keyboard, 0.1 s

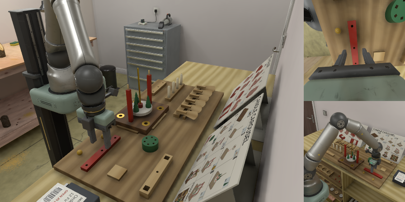R -172 466 579, 2 100 3, 88 0 -48, 50. Base. Camera 1381, -1 48 88, 100 1 0

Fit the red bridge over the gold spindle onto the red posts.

> d1 f10 w1
